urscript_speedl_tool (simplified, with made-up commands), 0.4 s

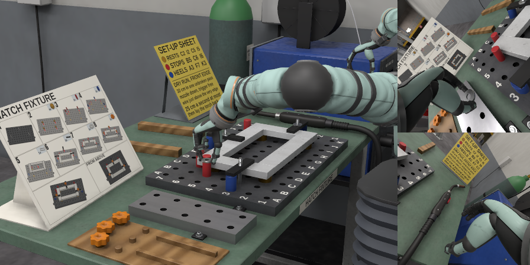R 544 437 1967, 0 100 0, -74 0 67, 64, tips 13 1 104, 18 78 105, 3 77 105. L 19 513 1348, -1 100 0, 81 0 -58, 13, tips 13 -20 104, 13 -55 105, 5 -37 53. Base. Camera 623, 0 32 95, 100 0 0

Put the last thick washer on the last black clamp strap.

right: speedl(in_tool([-0.001, 0.000, 0.000, 0.00, 0.00, 0.00]), a=5)
right: rq_move(53)
right: set_thumb([0.000, 0.000, 0.000])
right: set_index([0.000, 0.000, 0.000])
right: set_middle([0.000, 0.000, 0.000])
left: speedl(in_tool([0.158, 0.010, 0.005, 0.00, -0.01, 0.63]), a=5)
left: rq_move(255)
left: set_thumb([0.000, 0.000, 0.000])
left: set_index([0.000, 0.000, 0.000])
left: set_middle([0.000, 0.000, 0.000])
set_base([0.000, 0.000, 0.000])
